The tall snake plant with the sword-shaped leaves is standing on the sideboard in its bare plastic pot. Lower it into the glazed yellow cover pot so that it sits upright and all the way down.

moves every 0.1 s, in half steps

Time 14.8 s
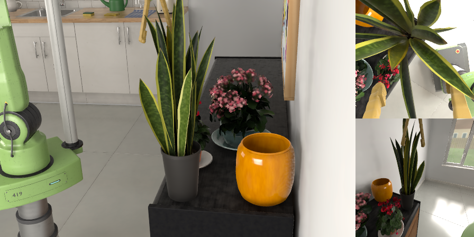C523 R483585616501600500417501445096e342535637

R496498502
R485498505498498496500
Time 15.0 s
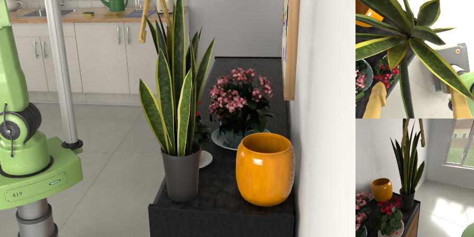C523 R483585616501600500417501444096e342535637

R463496506497494493500
R441500506491490486500
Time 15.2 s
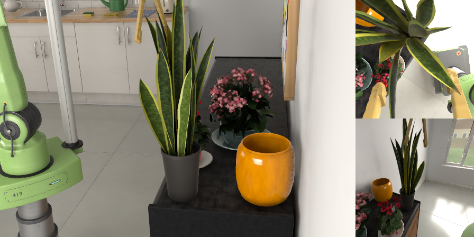C523 R478585617504600498419503442096e337536638

R431510504489486481500
R430522502487482477500
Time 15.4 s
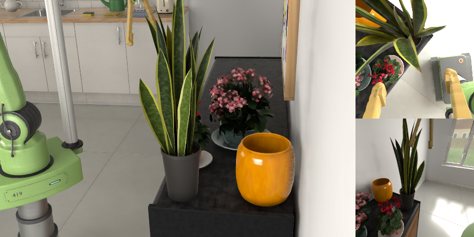C523 R471587617513599494422506437096e325537639

R437534497485480474500
R448546494484480472500
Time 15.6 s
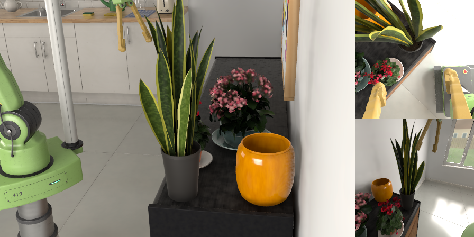C523 R465592616523597491428511431096e311541640

R458556491484480472500
R471562490483478473500
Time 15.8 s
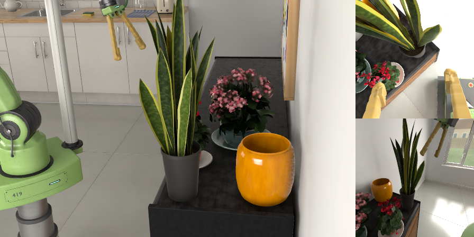C523 R461596615532594488433513427096e299545642

R480568485483478473500
R485572483484480472500
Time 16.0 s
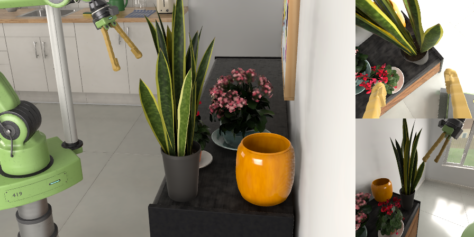C523 R459606612545588485443515419096e290550644

R493576481484480472500
R499578480483480473500
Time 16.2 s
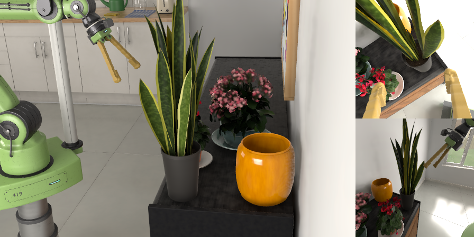C523 R459614609555582484451516414096e283554647

R503580479484480472500
R509580478484478472500
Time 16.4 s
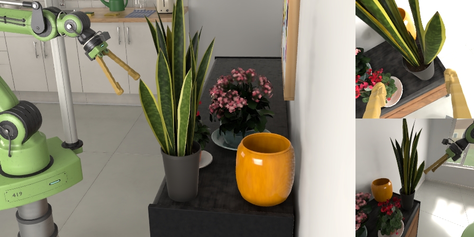C523 R459623607565575485460516410096e279557651

R514580478484478472500
R517578476485480474500
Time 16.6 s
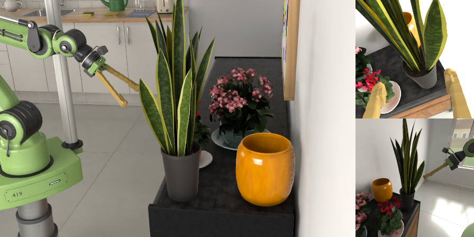C523 R461632604573566486469514406096e279558657

R518572478486482476500
R519566480485484478500
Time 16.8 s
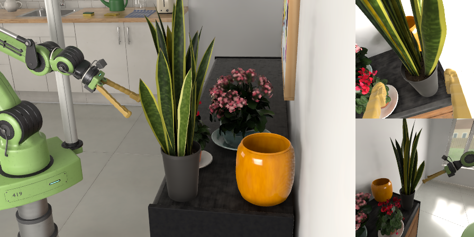C523 R464640601580559488477512404096e284555661

R519558480487484482500
R518550482490486483500
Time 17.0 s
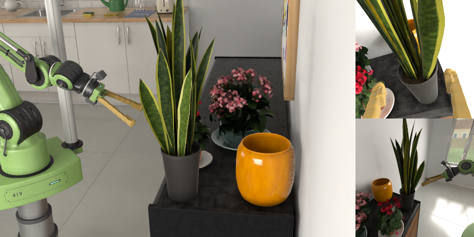C523 R466646598585552490483509402096e294550661

R519546484490486485500
R516540488491488486500
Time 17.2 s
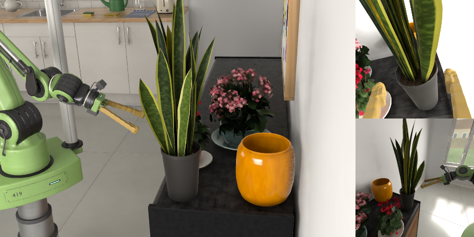C523 R468652596588546493488507401096e305545659

R516534488492490488500
R515532489492490488500
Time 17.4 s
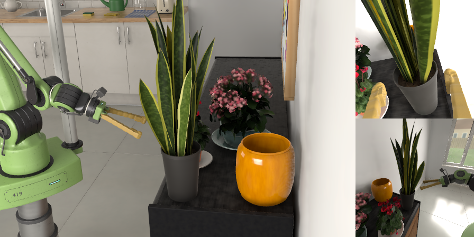C523 R469655595591541494492505400096e317541654

R516532488492490488500
R516528488493490490500
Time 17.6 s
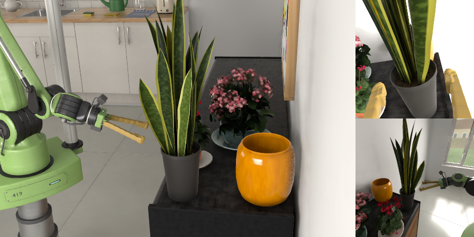C523 R471659593593536497496502400096e330537647

R511522490494492492500
R507510497
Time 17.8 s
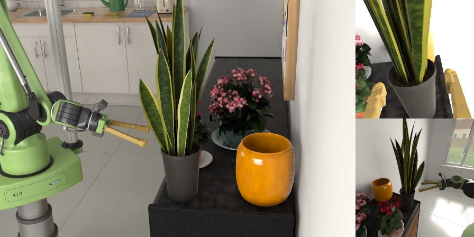C523 R472661592594533498498500400096e341536641

R501502502498498501500
R498496505
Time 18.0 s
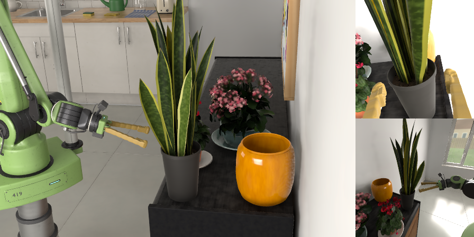C523 R472662592594534499499500400096e343536640

hold
hold
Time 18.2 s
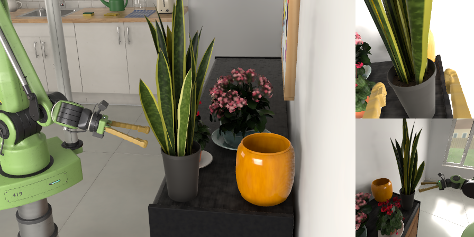C523 R472662592594534499499500400096e343536640

hold
R500496504
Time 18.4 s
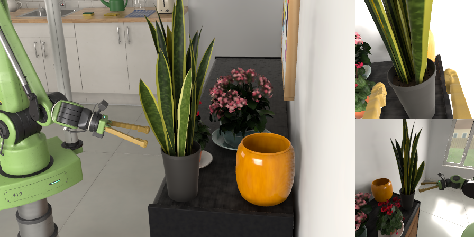C523 R472661592594534499499500400096e342536640

R500494504
hold
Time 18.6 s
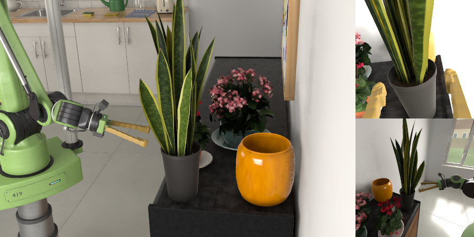C523 R473661592594534499499500400096e342536640

hold
R500498504
R508502507
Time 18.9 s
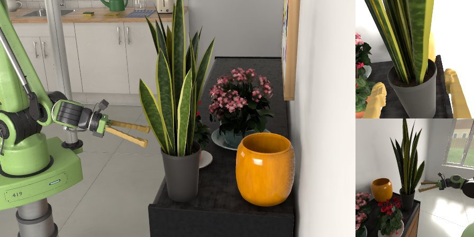C523 R473661592594534499499500400096e342536640

R520508510
R534514510500498500500
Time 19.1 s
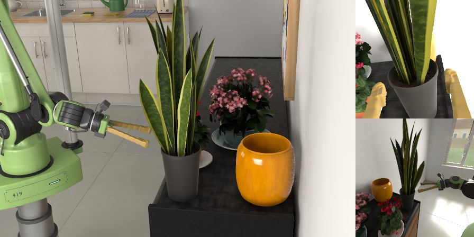C523 R475662593594534499499500400096e345535638

R543516511
R545514507
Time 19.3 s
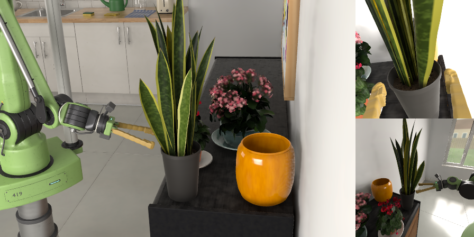C523 R478664594594534499499500400096e352535634

R546510504
R553510504
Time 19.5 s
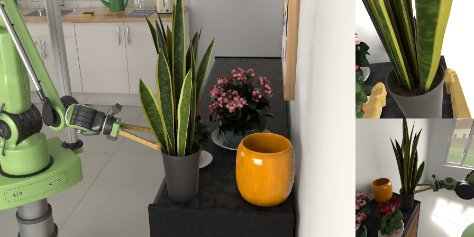C523 R484666594594534499499500400096e357536631

R558512501
R554510501
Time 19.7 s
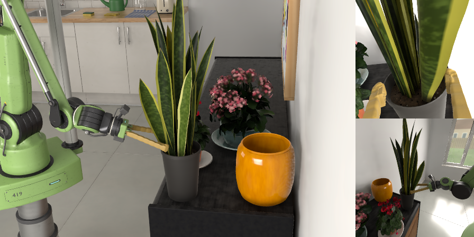C523 R491667594594534499499500400096e364537628

R545508501
R535504503
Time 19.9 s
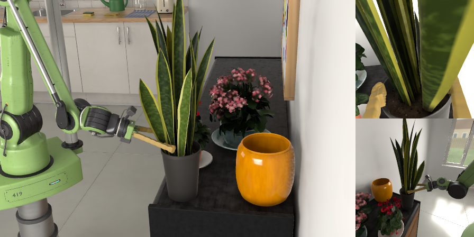C523 R496668594594534499499500400096e369538627

R525504501
R512500503
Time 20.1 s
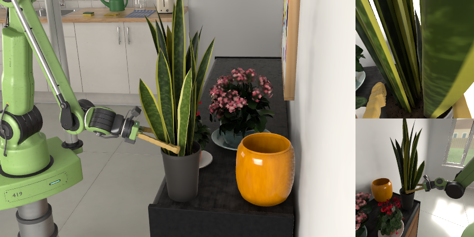C523 R498669594594534499499500400096e371538626

R508500503
R504498505
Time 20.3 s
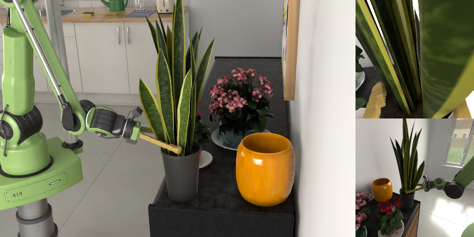C523 R499669594594534500499500400096e372538625

hold
R502498504500500500478
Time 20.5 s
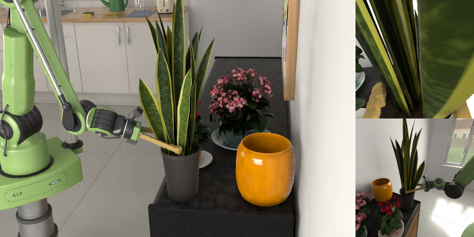C523 R500669594594534500500500400096e373538625

hold
R499498503
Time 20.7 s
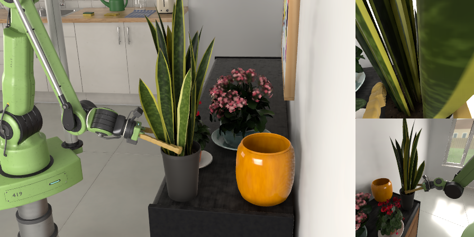C523 R500669594594534500500500400096e373538625

hold
hold
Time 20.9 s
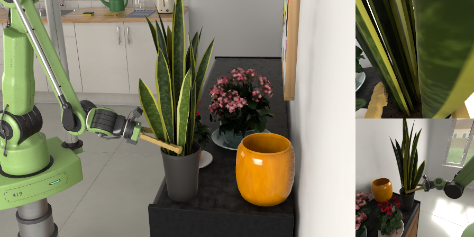C523 R500669594594534500500500400090e373538625

hold
hold
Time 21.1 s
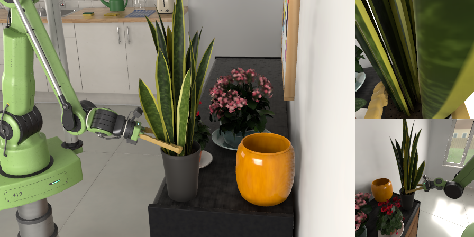C523 R500669594594534500500500400089e373538625

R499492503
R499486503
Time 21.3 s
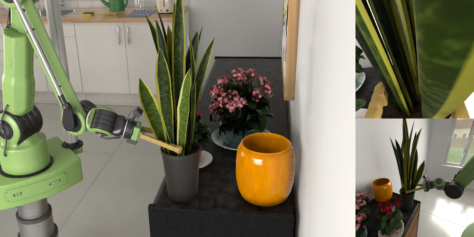C523 R500669594594534500500500400089e372538625

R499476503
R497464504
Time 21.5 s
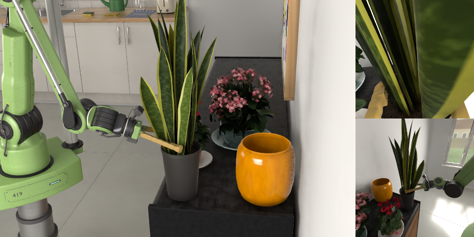C523 R500668594594535500500500400089e370538627

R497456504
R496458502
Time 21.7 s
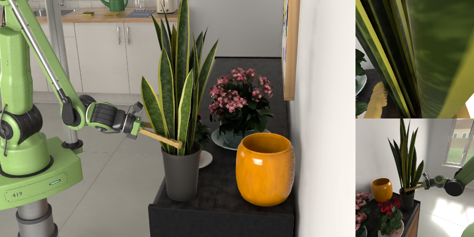C523 R500663594594534500500500400092e364537629

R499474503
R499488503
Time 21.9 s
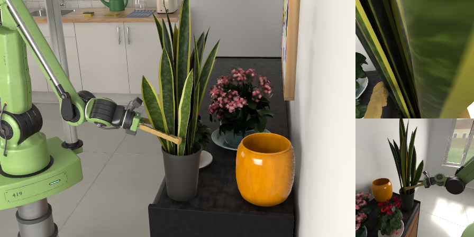C523 R500661594594534500500500400092e360536631

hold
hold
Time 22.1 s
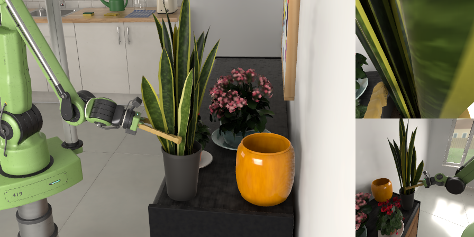C523 R500660594594534500500500400092e360536631

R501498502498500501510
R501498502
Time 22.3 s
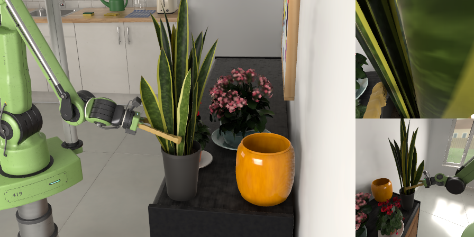C523 R500660594594534500500500400095e360536631

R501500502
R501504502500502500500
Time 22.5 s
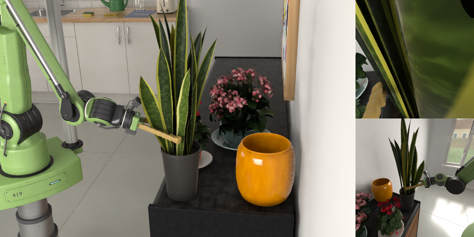C523 R499660594594534500500500400096e360536631

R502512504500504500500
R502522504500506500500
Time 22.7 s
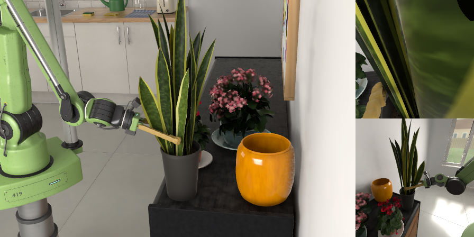C523 R499661594594533498498500400096e361536630

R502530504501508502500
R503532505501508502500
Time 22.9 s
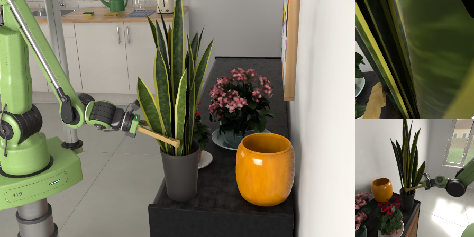C523 R499664595594533496495500400096e365537629

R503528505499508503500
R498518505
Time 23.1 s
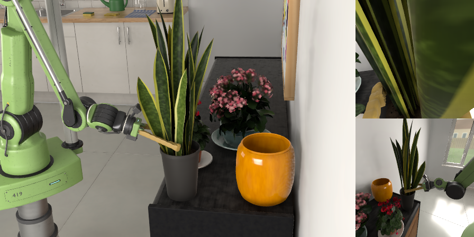C523 R500667595594534493492500400096e370538628

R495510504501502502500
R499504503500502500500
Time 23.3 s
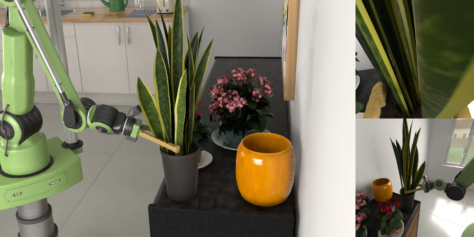C523 R499669595594534492492500400096e371538627

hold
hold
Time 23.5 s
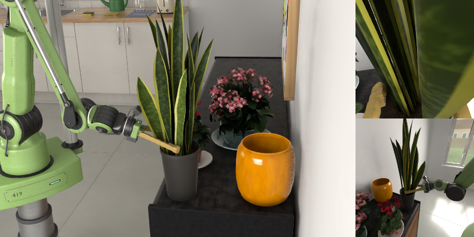C523 R499669595594534492491500400096e372538627

hold
R497500504501506502500
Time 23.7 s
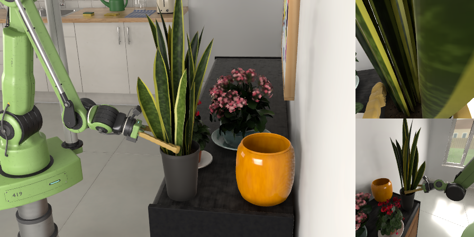C523 R499669595594534492491500400096e372538627

R497500504501510502478
hold
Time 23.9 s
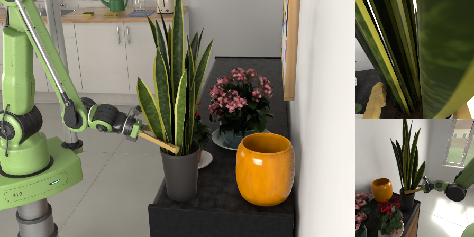C523 R499669595593534489488500401096e371538628

hold
hold
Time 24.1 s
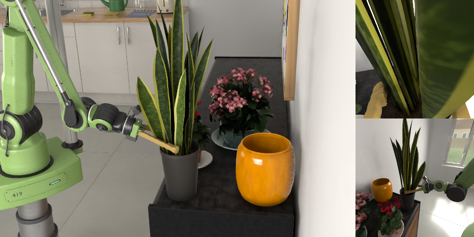C523 R499669595593534488487500401090e371538628

R500498504
hold
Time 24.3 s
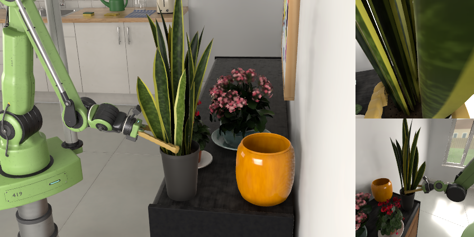C523 R499669595593534488487500401090e371538628

hold
hold
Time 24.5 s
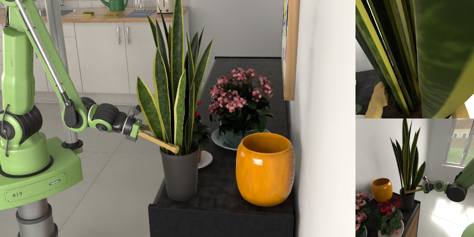C523 R499669595593534488487500401089e371538628

R500494504
R500488504
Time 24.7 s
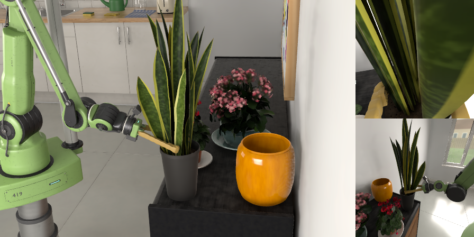C523 R499669595593534488487500401089e371538628

R500478504
R497466504
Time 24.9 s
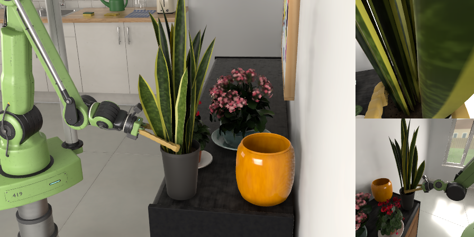C523 R499667595593535488487500401089e368537629

R495458504
R495452504
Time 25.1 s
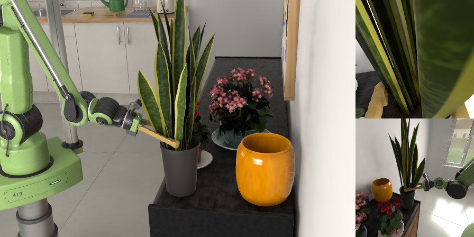C523 R499663595593536488487500401089e363536631

R495464504
hold
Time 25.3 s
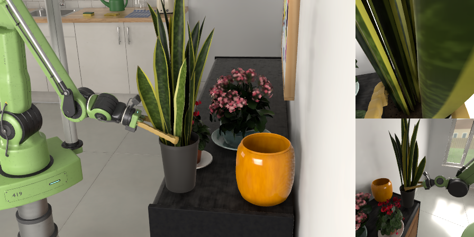C523 R499661595593535488487500401089e358536633

hold
hold
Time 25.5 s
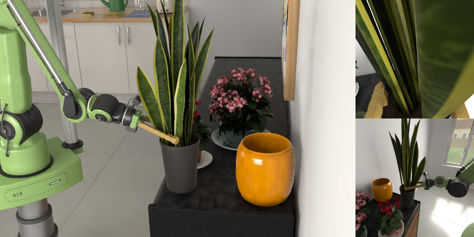C523 R499661595593535488487500401089e358536633

hold
hold
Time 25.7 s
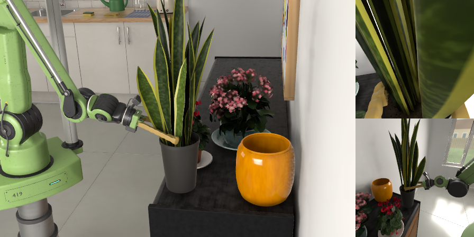C523 R499661595593535488487500401089e358536633

hold
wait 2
R498480505
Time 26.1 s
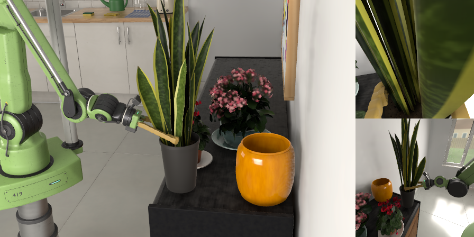C523 R499661595593535488487500401089e358536633

R500466504499500498500
R504450503499498498500
